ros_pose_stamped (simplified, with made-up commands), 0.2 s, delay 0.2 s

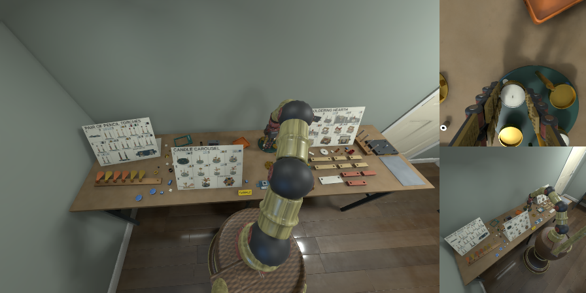R 571 -427 53, 0 1 -100, 97 -25 0, 38. Base. Camera 49 158 938, 57 -22 -79, -36 -93 0
pose: {position: {x: 0.5713, y: -0.4270, z: 0.0529}, orientation: {x: -0.791, y: -0.611, z: -0.001, w: 0.003}}
gripper: {position: 0.0376}
base: {forward: 0.0000, left: 0.0000, turn_left: 0.000}

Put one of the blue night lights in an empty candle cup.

pose: {position: {x: 0.5720, y: -0.4274, z: 0.0556}, orientation: {x: -0.792, y: -0.611, z: -0.001, w: 0.003}}
gripper: {position: 0.0483}
